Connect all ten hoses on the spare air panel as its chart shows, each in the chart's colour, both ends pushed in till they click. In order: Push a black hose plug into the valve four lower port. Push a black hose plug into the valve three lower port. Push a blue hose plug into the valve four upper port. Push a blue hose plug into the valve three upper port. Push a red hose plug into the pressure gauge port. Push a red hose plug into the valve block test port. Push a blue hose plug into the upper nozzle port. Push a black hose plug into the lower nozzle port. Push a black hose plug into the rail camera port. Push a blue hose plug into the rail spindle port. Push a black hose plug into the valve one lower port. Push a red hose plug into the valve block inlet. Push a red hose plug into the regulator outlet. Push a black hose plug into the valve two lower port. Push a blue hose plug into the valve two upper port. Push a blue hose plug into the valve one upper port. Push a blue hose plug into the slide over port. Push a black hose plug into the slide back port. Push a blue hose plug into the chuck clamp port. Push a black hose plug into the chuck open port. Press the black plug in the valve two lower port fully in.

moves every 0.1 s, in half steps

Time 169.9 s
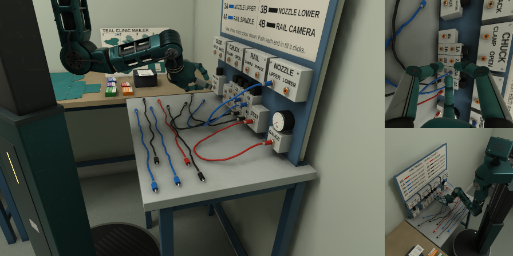C527 R507575478568548556568431476026t500478653i518510653m481511652e415544440

R464548582500478517500
R464550582500476520500
R464550582500476520500
R465550584499478518500
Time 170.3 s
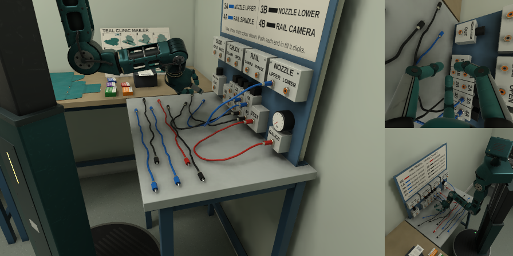C527 R499585496551556566580441488026t500478653i518510653m481511652e419544441

R466550581499478518500
R467548580499478518500
R468544574500478520500
R470540567500478520500
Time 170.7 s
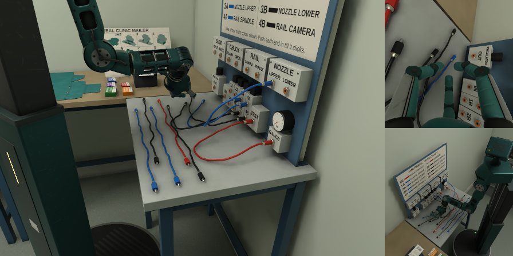C527 R492596513533562572588452501026t500478653i518510653m481511652e428543446

R474534555500480517500
R479528546501482514500
R487518530500488510500
R495508514
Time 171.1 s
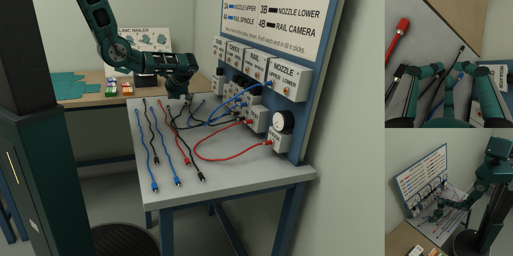C527 R487602523517564575591461512026t500478653i518510653m481511652e437541451

hold
R499500498
hold
hold
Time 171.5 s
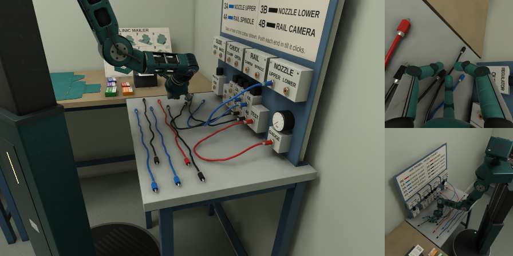C527 R486602523517564575591462513026t500478653i518510653m481511652e437541452

R513514498
R524528495500502500500
R521532494
R509528498t500503500i497498500m502499500
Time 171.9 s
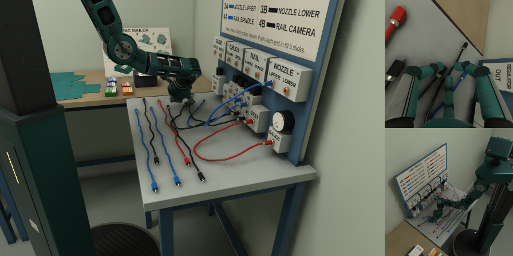C527 R490607522517564575592462512026t500478653i518510653m481511652e441539453

R502518499t500505500i495497500m504498500
R499510498t500505500m504498500
R496510501t500504500m503498501
R496510501t500506497i492495496m506496497
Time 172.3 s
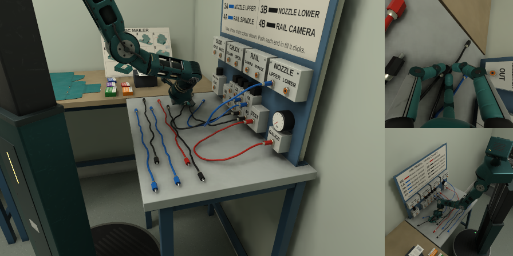C527 R491609522518564575591461511015t500484653i514508653m487508652e442539454

R496510501t500512494i484491491m513492493
R496510501t500500501i501501500m499501501
R494510499t500498501i505503503
Rt500504498i500500501m505497498
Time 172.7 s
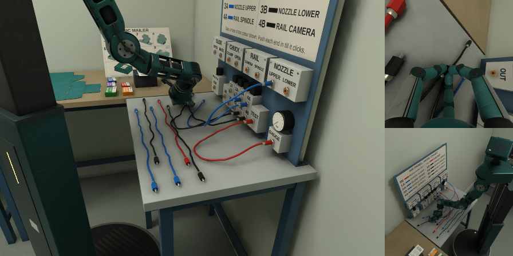C527 R491609522518564575591461511008t500486652i509505651m489506651e442539454

R496514501t500516492i482490489m518490489
Rt500526483i470483474m530483475
R494514502t500530479i471483471m535480468
Rm535480467
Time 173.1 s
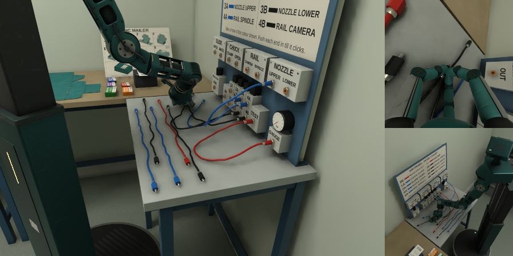C527 R491610522518563575591460511000t500489650i501500646m490506651e443539454

Ri474485474
hold
hold
hold
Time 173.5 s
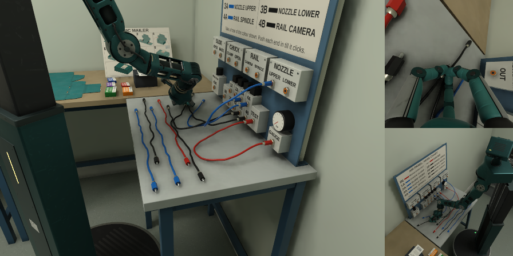C527 R491610522518563575591460511000t500489650i501500646m490506651e443539454

R494506502
R493496500
R494490502
R496484501
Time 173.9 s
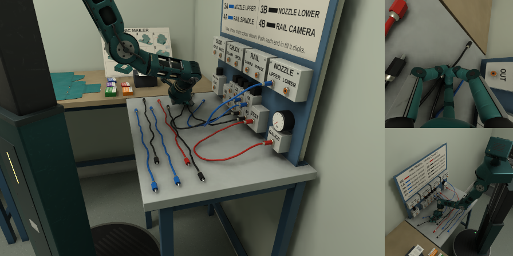C527 R490609522518564575591461512000t500489650i500500646m490506651e441539453

R493488500
R488494501
R488498504
R488502504
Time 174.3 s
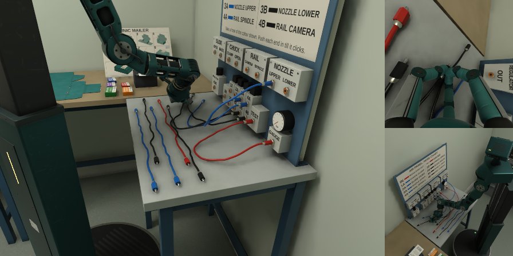C527 R488607522517564575591461512000t500489650i500500646m490506651e439540453

R491508502
R496514501
R500516500
R500514500
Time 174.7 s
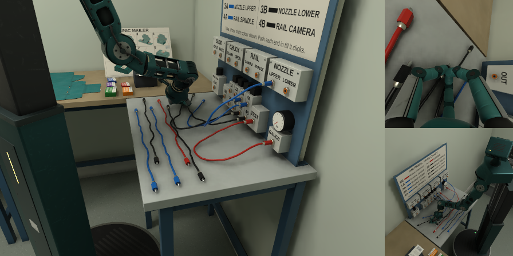C527 R487609523517564575592461512000t500489650i500500646m490506651e439540453

R500512500
R500516500
hold
hold
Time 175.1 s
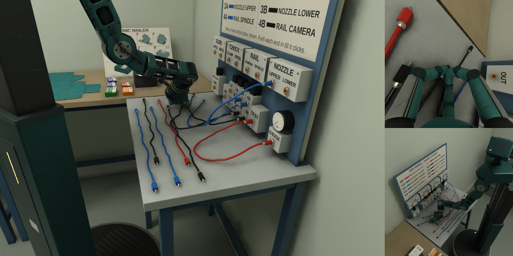C527 R487609523518563576591461512000t500489650i500500646m490506651e440540453

R500516500
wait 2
R500506500
R500498500
R500498500
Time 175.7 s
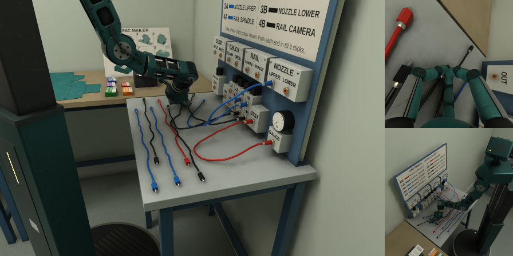C527 R487609523517564575592461512000t500489650i500500646m490506651e439540453

hold
R499502498
R499508498
R499512498
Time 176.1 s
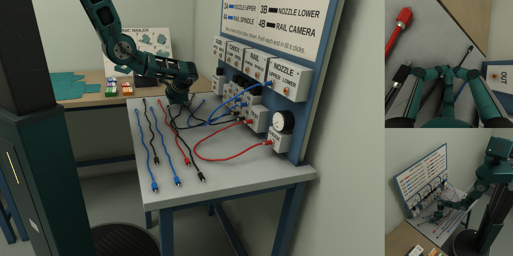C527 R487609523518564575591461512000t500489650i500500646m490506651e440540453

R499516498
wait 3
R500514500
R499510498
R498498497
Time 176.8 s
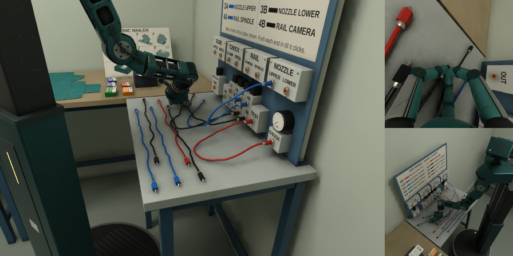C527 R487609523518563575591461512000t500489650i500500646m490506651e440540453

R497482492
R494458482499506498500
R488440467498514494500
R475434446497522490500
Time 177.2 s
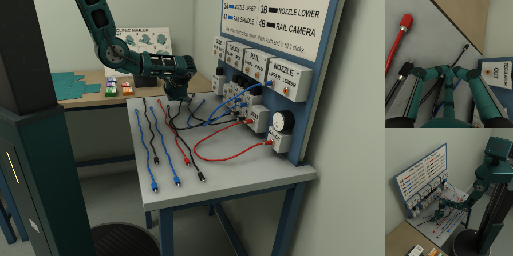C527 R486602519522565573591460508000t500489650i500500646m490506651e432542449

R470432430495526486500
R471436422496530485500
R479442416496530485500
R486448411496530485500
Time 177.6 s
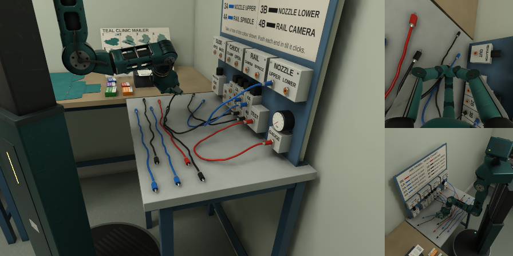C527 R481589503542564565587451492000t500489650i500500646m490506651e411544438

R493454408495530486500
R501458404495528486500
R507462402495528486500
R511466402495528486500
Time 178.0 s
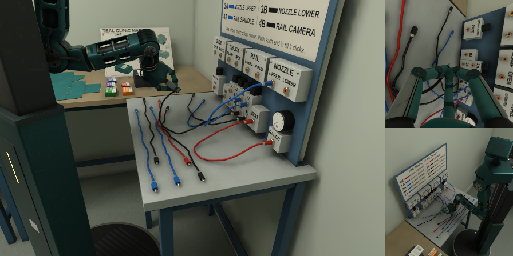C527 R481580483560561552579443477000t500489650i500500646m490506651e396542437

R514468402492528486500
R518470401492526486500
R521472402493526488500
R523474400493526490500
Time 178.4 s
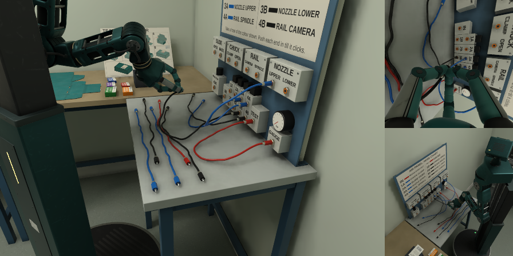C527 R485573462573557537568435466000t500489650i500500645m490506651e390540444

R524474402491524492500
R530472403491524492500
R535470404491524492500
R543470408492522493500
